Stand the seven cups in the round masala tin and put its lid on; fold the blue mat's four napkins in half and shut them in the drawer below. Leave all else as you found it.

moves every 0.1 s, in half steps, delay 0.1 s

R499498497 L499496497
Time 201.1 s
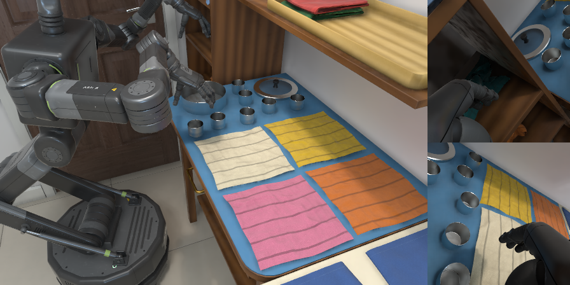C538 R476641487500600500600500501096t515488623i521606624m504606625r487607622l472604602e457596408 L472629606500600500400500499096t515512623i521394624m504394625r487393622l472396602e393634622

B501497503
L498498499 B505488509
B509476518
B514465527
B518456535
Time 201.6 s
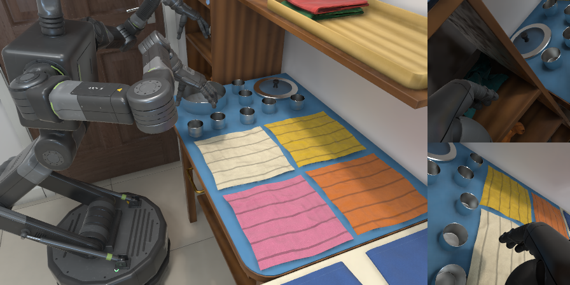C538 R479641484500600500600500506096t515488623i521606624m504606625r487607622l472604602e465596402 L469629603500600500400500494096t515512623i521394624m504394625r487393622l472396602e391633614

B521449540
B523444544
B524443546
B525443547
B524445544
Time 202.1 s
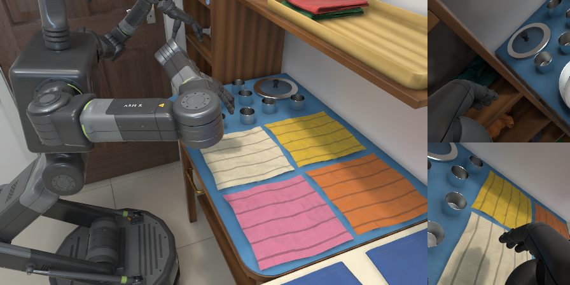C538 R494641473500600500597500522096t515488623i521606624m504606625r487607622l472604602e493596391 L463629588500600500403500477096t515512623i521394624m504394625r487393622l472396602e384633586

B521450540
R497498501 B518456535
B514465528
B509476519
B504487510
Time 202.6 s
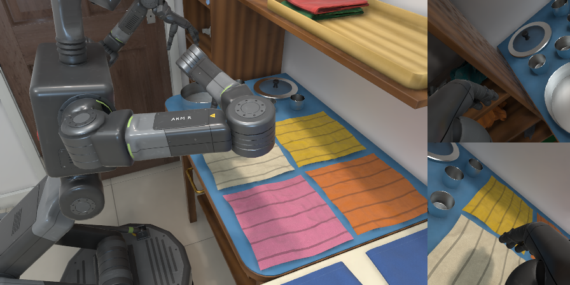C538 R505641466499600500594500534096t515488623i521606624m504606625r487607622l472604602e514596386 L462629577500600500406500466096t515512623i521394624m504394625r487393622l472396602e382634566

hold
hold
hold
hold
hold
